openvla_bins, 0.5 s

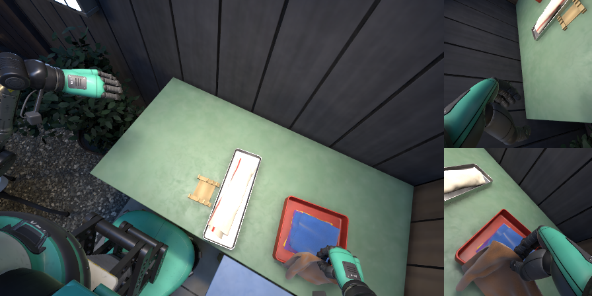R 294 332 596, -6 44 89, 25 -86 44, 0, tips 15 38 124, 20 54 126, 4 52 126, -13 48 122, -28 49 109. L -370 -167 647, -5 -7 100, -100 -1 -5, 52, tips 15 -13 124, 21 -80 125, 4 -80 125, -13 -80 122, -28 -82 109. Base. Camera 1560, 5 -43 -90

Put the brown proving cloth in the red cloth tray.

133 119 143 128 128 128 0 128 128 128 128 128 128 128 128 128 128 128 128 128 128 128 128 128 128 128 128 128 137 128 128 128 128 128 128 128 128 128 128 128 128 128 128 128 128 128 128
